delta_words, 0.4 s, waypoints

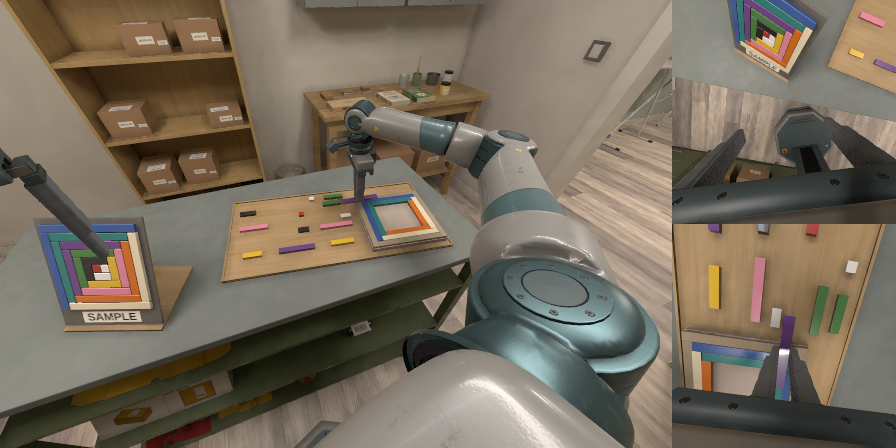R 77 506 659, 5 100 1, -20 0 98, 16. L -376 257 176, 0 100 0, 77 0 64, 128. Base. Head -40 44. Camera 1440, 0 70 72, 100 0 0

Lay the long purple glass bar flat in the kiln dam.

R right 110 down 1 away 1 tipright 3 close 16 L right 0 tipaway 0
